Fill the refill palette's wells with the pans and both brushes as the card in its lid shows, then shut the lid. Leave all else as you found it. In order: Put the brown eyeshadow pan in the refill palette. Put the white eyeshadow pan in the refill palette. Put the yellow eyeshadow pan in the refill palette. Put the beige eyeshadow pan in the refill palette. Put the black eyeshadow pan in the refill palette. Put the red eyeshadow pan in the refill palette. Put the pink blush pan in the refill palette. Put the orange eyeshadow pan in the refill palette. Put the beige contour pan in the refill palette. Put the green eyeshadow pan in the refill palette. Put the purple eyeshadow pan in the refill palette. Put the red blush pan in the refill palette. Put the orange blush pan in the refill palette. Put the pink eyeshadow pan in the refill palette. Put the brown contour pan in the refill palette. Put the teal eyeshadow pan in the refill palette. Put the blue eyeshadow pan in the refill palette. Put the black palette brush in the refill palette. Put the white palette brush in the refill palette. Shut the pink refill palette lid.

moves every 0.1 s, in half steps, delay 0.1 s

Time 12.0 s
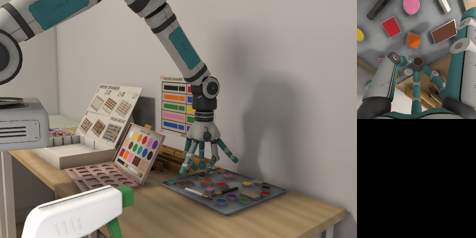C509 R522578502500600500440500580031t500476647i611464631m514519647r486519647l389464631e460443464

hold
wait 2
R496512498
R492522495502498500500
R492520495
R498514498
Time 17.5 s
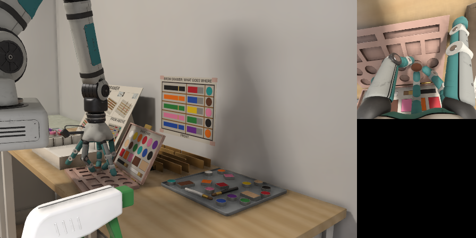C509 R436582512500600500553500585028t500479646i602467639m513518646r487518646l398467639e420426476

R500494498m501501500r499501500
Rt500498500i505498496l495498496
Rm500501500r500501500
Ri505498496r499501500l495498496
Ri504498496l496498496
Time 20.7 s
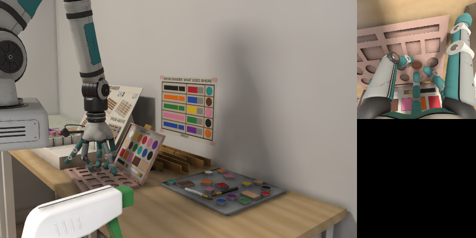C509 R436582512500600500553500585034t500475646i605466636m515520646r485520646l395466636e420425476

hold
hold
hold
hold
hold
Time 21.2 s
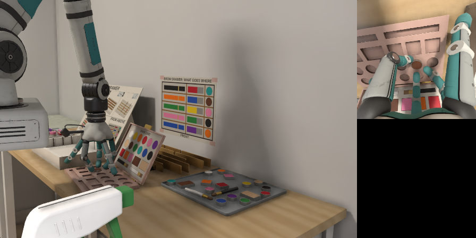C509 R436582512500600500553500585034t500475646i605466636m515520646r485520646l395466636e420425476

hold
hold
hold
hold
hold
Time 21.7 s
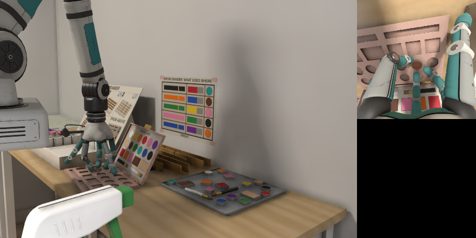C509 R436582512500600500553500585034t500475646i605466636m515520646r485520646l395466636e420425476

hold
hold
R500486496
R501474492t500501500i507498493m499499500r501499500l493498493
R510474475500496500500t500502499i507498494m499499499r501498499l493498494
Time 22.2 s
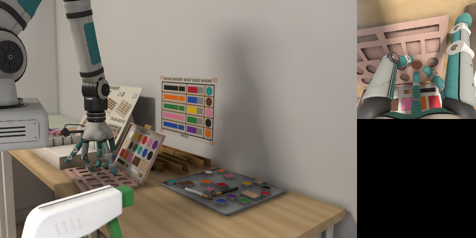C509 R436581512500600500553500585034t500475646i605466636m515520646r485520646l395466636e420425475

R527478452500490500500t500505498i504499497m497496498r503496498l496499497
R545478428500482500500t500501500i505498495m499500500r500499500l495498495
R557480407500478500500t500502499i502499498m498498499r501498499l498499498
R566484398500476500500t500502499i498500501m498498499r501498499l502500501
R572490398500474500500t500498501i502499498m501501501r500501501l498499498
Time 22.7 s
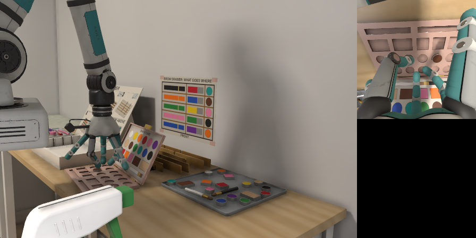C509 R445575497500600501542500591028t500478646i611464631m513518646r487518646l389464631e423419462

R579496405498474498500
R587500410498474498500
R596500421498474498500
R603500433498474498500
R607500454498474498500
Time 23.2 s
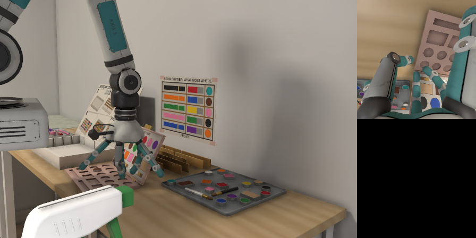C509 R468574472499600501518499598031t500476646i612463629m514519646r487519646l388463629e433418449

R611498478498474498500
R610498508498476498500
R607500536498476498500
R601500560498474498500
R591498577500474500500
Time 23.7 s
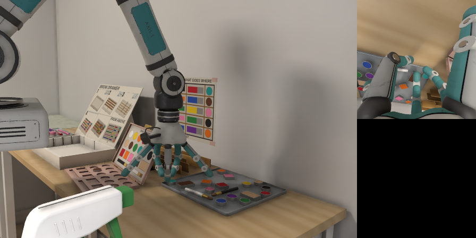C509 R498574470500600501494499600031t500476646i613463629m514519646r487519647l388463629e447425448

R580498590500474500500
R571500597500474498500
R561508600502476498500
R553514597502476498500
R542518582502480498500
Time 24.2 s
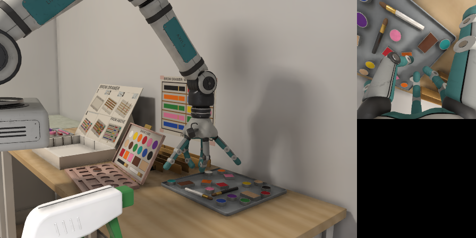C509 R520575495499600500469500595031t500476646i613463629m514519646r487519647l387463629e458439460

R530518563502486498500
R520514542502490498500
R512510523
R505504511
Rl497502498
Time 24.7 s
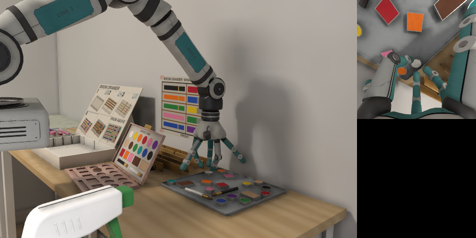C509 R528579511500600500458500591031t500476646i613463629m514519646r487519647l390462631e463450469

Rl495502497
hold
Rl494503496
Rl493503495
Rl493504494
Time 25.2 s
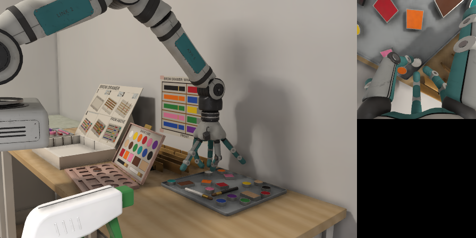C509 R528580511500600500458500591031t500476646i613463629m514519646r487519647l391461632e463450469

Rl492504494
Rl492504493
Rl491504493
Rl491504492
hold
Rl490504491
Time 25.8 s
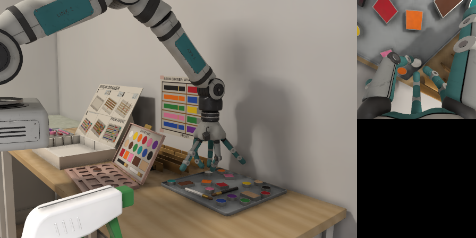C509 R528580511500600500459500591031t500476646i613463629m514519646r487519647l390463632e463450469

hold
Rl490503490
R500496502500494500500l489503490
Rl489503489
R502496502l489503489
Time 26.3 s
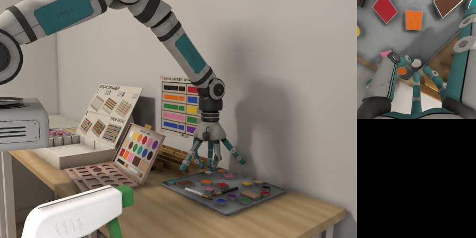C509 R528580511500600500459500591031t500476646i613463629m514519646r487519647l390464632e463450469

Rl489503488
Rl489502488
Rl489502488
Rl488502487
Rl488502487
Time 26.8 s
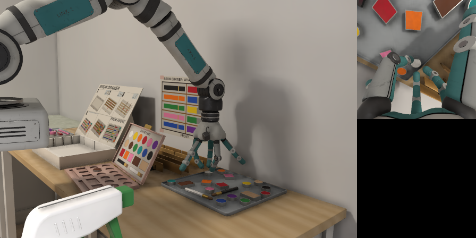C509 R527580511500600500459500591031t500476646i613463629m514519646r487519647l390464631e463450469

Rl488502486
Rl487502485
Rl487501484
Rl486501483
Rl486501482
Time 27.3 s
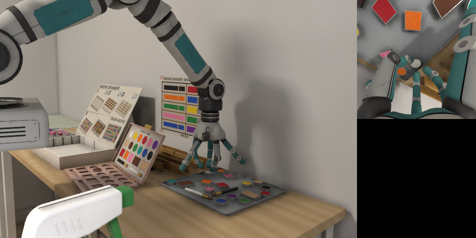C509 R527580511500600500459500591031t500476646i613463629m514519646r487519647l389464631e463450469

Rl486501483
Rl486501483
Rl489502486
Rl489502486
Rl489502486
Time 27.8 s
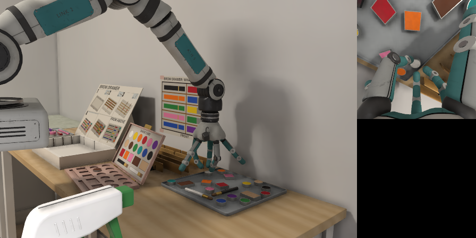C509 R527580511499600500459500591031t500476646i613463629m514519646r487519647l388464630e463451469

Rl489502486
Rl489502486
Rl489502486
Rl489502486
Rl489502486
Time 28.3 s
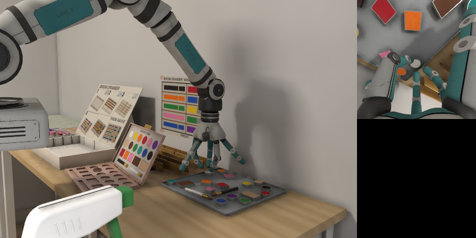C509 R527580511499600500459500591031t500476646i613463629m514519646r487519647l389464630e463450469

R506498503l489502486
R508506503l489502486
R510512503l489502487
R510512501l489502487
R512508497l489503487
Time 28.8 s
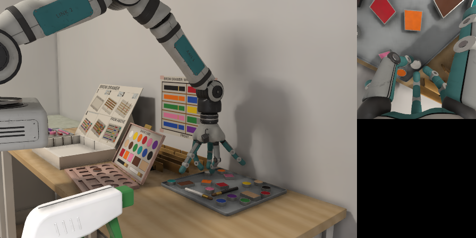C509 R527582511501600500460500591031t500476646i613463629m514519646r487519647l389464630e463451469

R513504491l489503487
R513504489l489502487
R513506493l489501487
R510508497t500503500m499498500l493497492
R508506499t500505500m500500501l496497496
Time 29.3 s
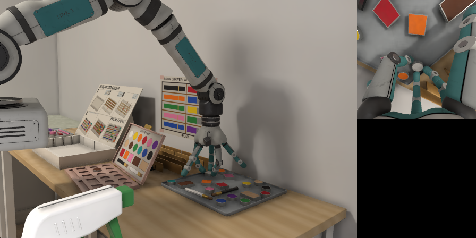C509 R529583509502600501459500591031t500476646i613463629m514519646r487519647l389467632e464452469

R506504499m500501500l497497497
R504502498t500502499i499501501m498497499r502496499l497499497
Rt500504498i495502505m496494498r504494498l500501500
Ri494502505l502502502
R500492498i494502505m497496498r503496498l503503503
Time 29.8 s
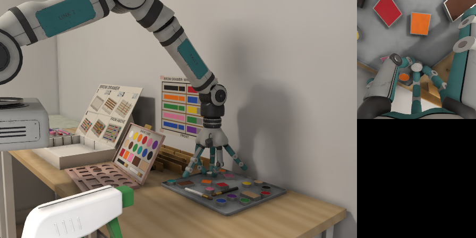C509 R530584509501600500458500591025t500480646i611464631m513517646r488517646l393464634e465453469

R498480496t500505497i494502505l503502502
R499464492t500503498i494502505m498499499r502499499
R498450484500504500500i494502504l499500499
R493440469500510500500i498501501m498498499
R484434440500520502500i501500499r502498499
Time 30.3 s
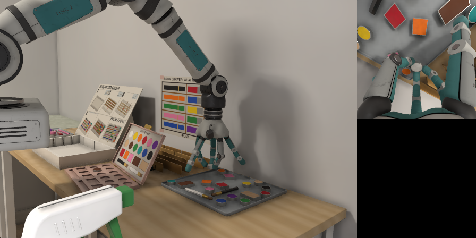C509 R529576507500600500459500591025t500480646i601467639m513517647r488517646l400467640e463449467

R470442415500530502500i499500501
R453470399500540500500
R438492396500546500500
R423498402500548502500t500503499i500500499m498497498r502497498
R410498413500548502500t500504499i501500499m498496498r503496498
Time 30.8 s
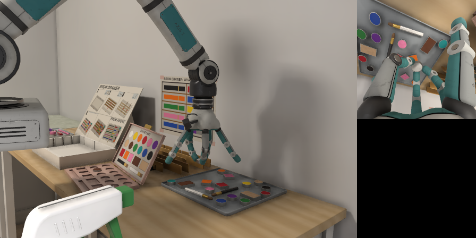C509 R517567483500600501493499600025t500481646i600467640m513517647r487517646l400467640e454432454

R399500426498550502500i499500500l497499498
R389500443498554502500t500504498i495502503l498499498
R381498463500556500500
R377498480500558500500i495502503r502497499l499500499
R377498502500562502500i497501502m497497498l503501502
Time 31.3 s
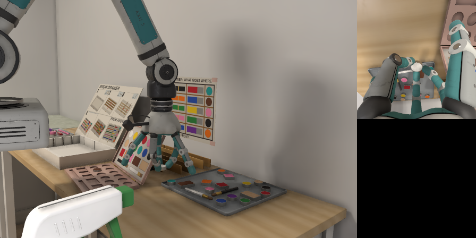C509 R487567468501600501544499590025t500480646i596469642m513516646r488516646l398467638e438419445

R381500523500564502500l505502503
R394500540500562502500
R407498553500562502500
R421498567502562502500i499500500r503497498l504501502
R431498576502562502500
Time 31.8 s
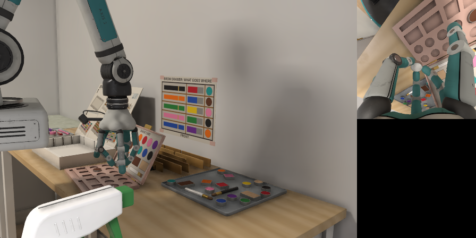C509 R457567477501600500587499549025t500480646i594470643m513516646r487516647l403469641e423414446

R442498585502562502500
R453498590502564502500
R461500595502566502500
R468502599502566502500
R476516600502566502500
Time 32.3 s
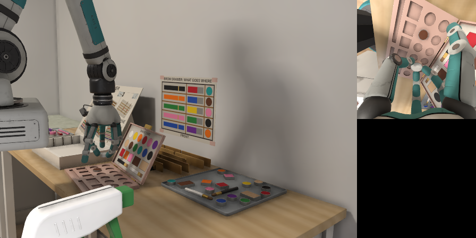C509 R444567499501600500600499496024t500480646i593470643m513516646r488516646l406469643e418415457

R483532597502564502500
R490544581502554502500
R494548564502542500500
R498540542502528500500m499496498
R498526522502516500500
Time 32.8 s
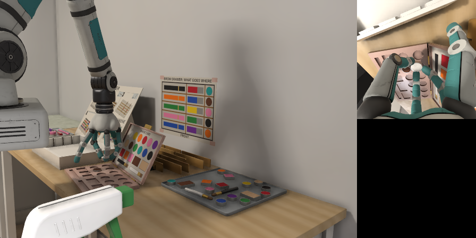C509 R440577524500600499582500443024t500480646i593470643m513516646r488516646l406469643e420425476

R499512510t500503499m499497499r502497499
R500502502502502500500i503499499m498498499r501498499l498500499
R500498500i504499498l497499498
Ri504499498l496499498
Ri503499498
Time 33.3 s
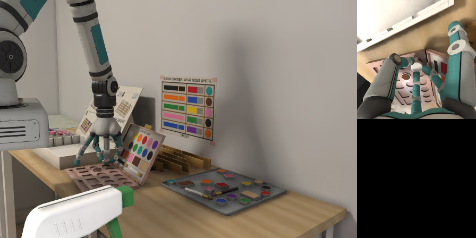C509 R440580526500600500579500439025t500480646i596469642m513516646r488516646l404469642e421428480

hold
Ri502499499m499498499l499500499
hold
hold
hold
R500504498
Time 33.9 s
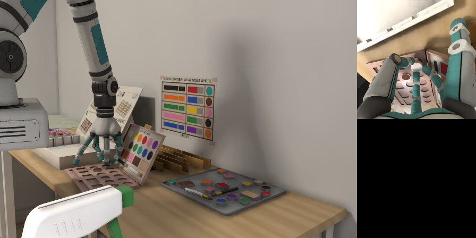C509 R440580526500600500579500439025t500480646i599467640m513516646r488516646l402468640e421428480

R500510498t500502499r501498499
R500510498t500501500m500499500r500499500
R500508498t500499500m500501500r500501500
hold
Rt500499500m501501500r499501500
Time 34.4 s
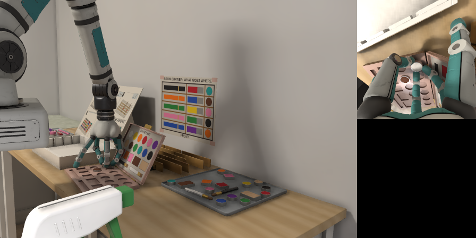C509 R440582526500600500579500439026t500479647i599467640m514517646r487517647l401468640e422430481

Rt500499500m501501500r499501500
Rt500497500m502503500r498503500
R498496498m502503500r498503500
R498494498t500497500
Ri505498496m500501500l495498497
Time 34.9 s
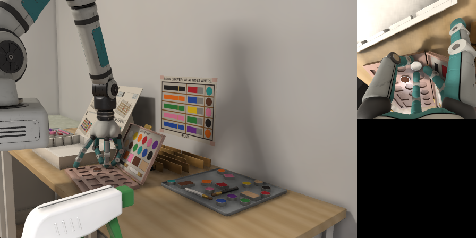C509 R440582526500600500579500439032t500476647i599467640m515519646r485519646l401468640e422430481

R500496498i509497493l491497494
Ri511497492l489496492
Ri509498493l491497493
Ri506498495l494498495
Ri503499497l496499497
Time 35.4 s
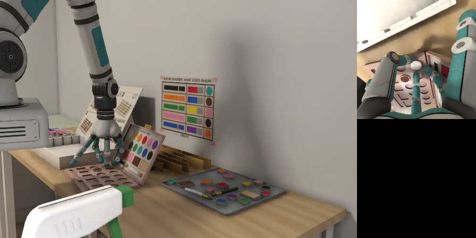C509 R440582526500600500579500439034t500475646i610464632m515520646r485520646l390464632e422429481

hold
hold
Ri503499497l499500499
Ri503499497
Ri504499496l498499498
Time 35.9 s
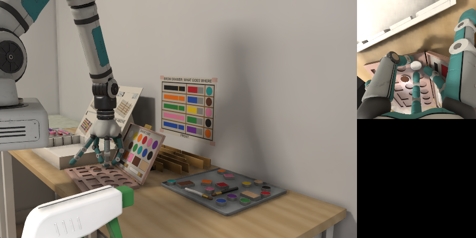C509 R440582526500600500579500439034t500475646i610464632m515520646r485520646l389464631e422429481

hold
hold
Rl499500499
hold
R498492496
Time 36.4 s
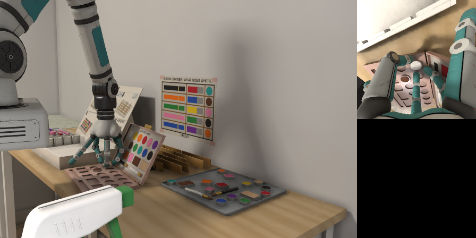C509 R440582526500600500579500439034t500475646i611464631m515520646r485520646l387463629e422429481

R498482496
R501474486500494500500
R505472464500480500500
R514470435502464498500
R523468406502448498500
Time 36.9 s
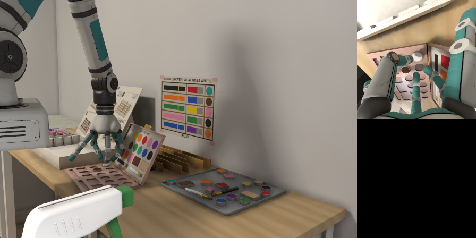C509 R441576521500600500585500448034t500475646i611464631m515520646r485520646l387464629e421426476

R531474388500438500500
R537484385498434500500
R547492386498436500500
R557496391498440500500
R568500398498444498500
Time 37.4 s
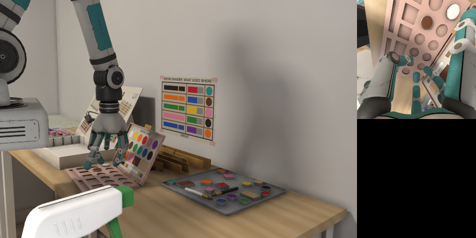C509 R452571491500600501600500504034t500475646i611464631m515520646r485520646l387464629e423417458

R581500405498446498500
R593500414498450500500
R604500425498454500500
R614500441498460498500
R622500459498466498500
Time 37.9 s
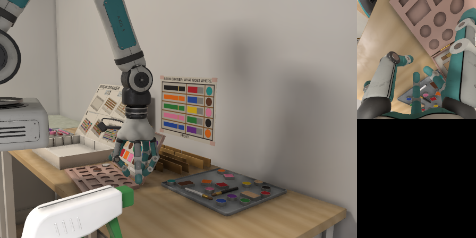C509 R476572468499600501587500550034t500475646i611464631m515520646r485520646l387464629e434418447

R625500474498470498500
R628500490498476498500
R628498506498484498500
R627498520500490498500
R624498530500498498500
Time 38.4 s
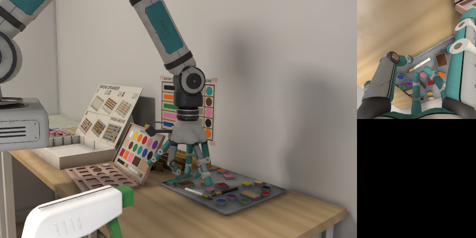C509 R511572464499600500573500568034t500475646i611464631m515520646r485520646l387464629e451427445

R619500539500514498500
R614504547500528498500
R607512554500534498500
R595520557500532498500
R574526549500526498500
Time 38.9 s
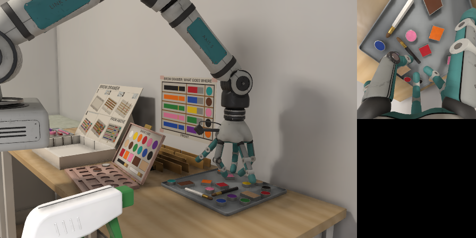C509 R543574477499600500585500553034t500475646i611464631m515520646r485520646l387464629e467444450

R553526537500522498500
R532520525500514498500
R517512516502508498500
R505504507
hold
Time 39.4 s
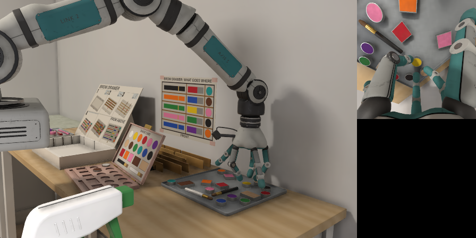C509 R554580485500600500592500540034t500475646i611464631m515520646r485520646l387464629e475459456

hold
hold
hold
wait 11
R498512498
R498524498t500501500i502499498m499499500r501499500
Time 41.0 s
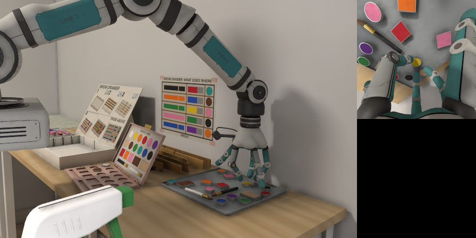C509 R554580486500600501592500540034t500475646i611464631m515520646r485520646l387464629e475459456

R498522498t500502499m498499499r502498499l501500501
R500510498t500504498i499500501m497497498r503497498l505501504
R498504498t500502500i502499498m499499500r502498500l501500500
R498502498t500503501m498498501r502498501l499500499
Rr501498501
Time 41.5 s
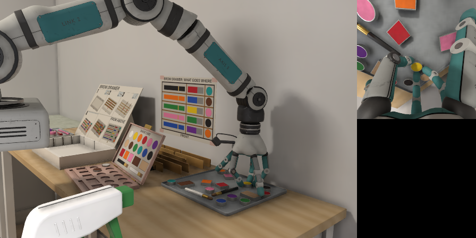C509 R554584485500600501592500540028t500478646i611464631m513518645r487518646l390464631e476462456

Rt500503501m498497501r502497501
Rt500502499m499499499r501498499l500500501
R498498498t500505497i498501501m498497497r503496497l505501505
R498488498i495502504m498497497
R496474496t500506497i493502506m497496498r503496498l508502507
R480468482500496500500i495502504l506502505
